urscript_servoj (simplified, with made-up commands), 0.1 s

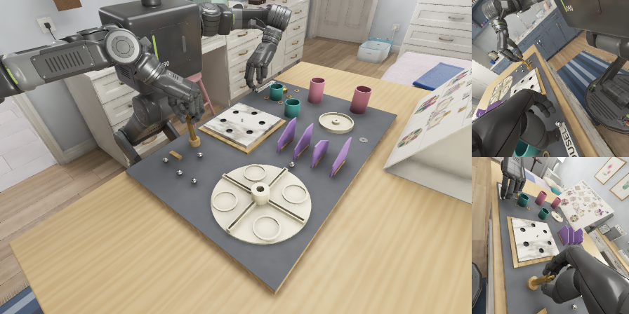R joints 110 73 -91 137 -91 60 -157, 362 -152 985, 0 0 -100, 71 70 0, 10, tips 15 31 125, 25 56 126, 6 55 126, -10 40 66, -22 39 60. L joints 75 70 -61 131 109 -71 -32, 315 205 935, 0 0 -100, 0 100 0, 30, tips 15 -24 124, 24 -70 125, 6 -69 125, -10 -40 66, -21 -39 60. Torso joints 232. Base. Camera 841 -497 1341, -51 55 -66, 76 65 -5
right: servoj([1.9224, 1.2716, -1.5899, 2.3882, -1.5871, 1.0401, -2.7393])
right: rq_move(228)
right: set_thumb([0.015, 0.031, 0.125])
right: set_index([0.025, 0.056, 0.126])
right: set_middle([0.006, 0.055, 0.126])
right: set_ring([-0.010, 0.040, 0.066])
right: set_little([-0.022, 0.039, 0.060])
left: servoj([1.3155, 1.2232, -1.0687, 2.2925, 1.9056, -1.2359, -0.5506])
left: rq_move(175)
left: set_thumb([0.015, -0.024, 0.124])
left: set_index([0.024, -0.070, 0.125])
left: set_middle([0.006, -0.069, 0.125])
left: set_ring([-0.010, -0.040, 0.066])
left: set_little([-0.021, -0.039, 0.060])
set_torso([0.232])
set_base([0.000, 0.000, 0.0000])

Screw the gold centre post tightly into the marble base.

right: servoj([1.9225, 1.2708, -1.5895, 2.3866, -1.5865, 1.0400, -2.7396])
right: rq_move(255)
right: set_thumb([0.015, 0.036, 0.124])
right: set_index([0.024, 0.051, 0.125])
right: set_middle([0.006, 0.054, 0.125])
right: set_little([-0.021, 0.039, 0.059])
left: servoj([1.3164, 1.2220, -1.0689, 2.2926, 1.9048, -1.2372, -0.5494])
left: rq_move(176)
left: set_thumb([0.015, -0.025, 0.125])
left: set_ring([-0.010, -0.041, 0.066])
set_base([0.000, 0.000, -0.0001])
